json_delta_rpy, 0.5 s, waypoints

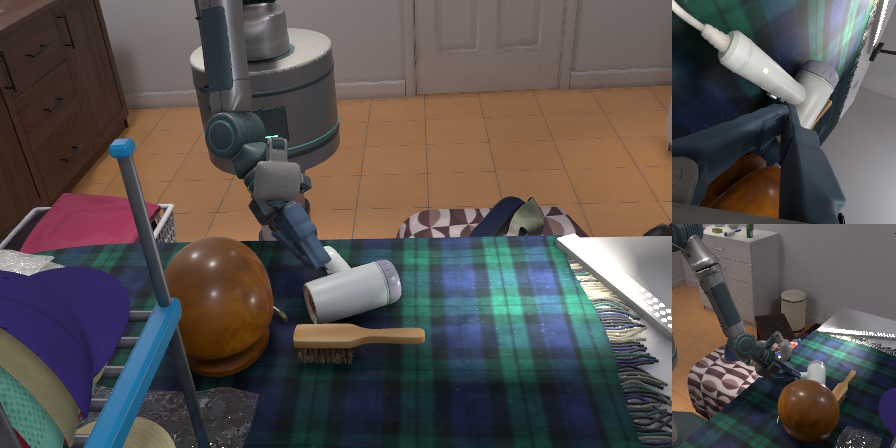R 700 209 838, 50 55 -67, 46 49 74, 0. Camera 1572 374 1446, -84 -13 -52, -10 99 -8

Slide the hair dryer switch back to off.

{"arm": {"position": {"x": -1.8, "y": -0.1, "z": -24.1}, "rotation": {"roll": 0.0, "pitch": -0.1, "yaw": -0.3}}}
